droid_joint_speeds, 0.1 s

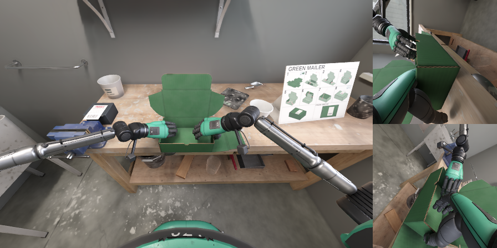R joints 32 45 -40 114 65 -63 -47, 452 -93 56, 35 -1 -94, 8 100 2, 60, tips 15 9 124, 21 85 125, 4 85 125, -12 85 122, -28 87 109. L joints 62 58 -86 106 70 -16 -58, 509 103 24, 68 -9 -73, 6 100 -7, 76, tips 15 -1 125, 21 -92 126, 4 -92 126, -13 -92 122, -28 -94 107. Torso joints 324. Base. Head 0 43. Camera 103 0 503, 70 0 -72, 0 -100 0

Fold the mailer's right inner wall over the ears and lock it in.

[0.00, -0.23, -0.14, 0.10, -0.35, -0.01, 0.39, 0.38, 0.000, 0.000, 0.000, 0.000, 0.000, 0.000, 0.000, 0.000, 0.000, 0.000, 0.000, 0.000, 0.000, 0.000, 0.000, 0.00, 0.00, 0.00, 0.00, 0.00, 0.00, 0.00, 0.20, 0.000, 0.000, 0.000, 0.000, 0.000, 0.000, 0.000, 0.000, 0.000, 0.000, 0.000, 0.000, 0.000, 0.000, 0.000, 0.000, 0.000, 0.000, 0.00, 0.00, 0.00]
